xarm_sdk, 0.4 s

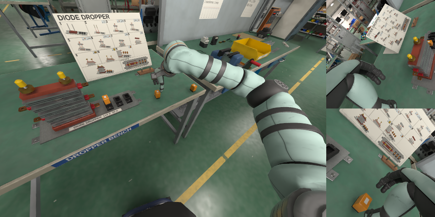R 628 -154 77, 0 0 -100, 99 12 0, 45, tips 12 10 104, 20 68 105, 5 68 105. L 466 371 321, 0 0 -100, -98 20 0, 42, tips 13 -12 104, 20 -66 105, 5 -67 105. Base. Camera 234 -26 398, 60 -26 -76, -29 -95 9
right.set_servo_cartesian([628.0, -154.0, 77.3, -179.8, 0.1, 96.8])
right.set_gripper_position(475)
right.move_thumb(12.2, 10.2, 104.4)
right.move_index(19.9, 67.8, 105.4)
right.move_middle(5.1, 67.8, 104.9)
left.set_servo_cartesian([465.6, 370.7, 321.4, -179.8, 0.0, -101.7])
left.set_gripper_position(445)
left.move_thumb(12.9, -11.7, 104.1)
left.move_index(20.2, -66.4, 105.2)
left.move_middle(5.3, -66.6, 105.0)
base.move(0.0, 0.0, 0.0)

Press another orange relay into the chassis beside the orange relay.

right.set_servo_cartesian([629.2, -151.9, 57.6, -179.8, 0.1, 96.9])
right.set_gripper_position(477)
right.move_thumb(12.3, 10.0, 104.4)
right.move_index(19.9, 68.0, 105.4)
left.set_servo_cartesian([465.6, 370.8, 321.3, -179.8, 0.0, -101.7])
left.set_gripper_position(447)
left.move_thumb(12.6, -11.3, 104.3)
left.move_index(20.2, -67.3, 105.1)
left.move_middle(4.7, -66.9, 104.9)
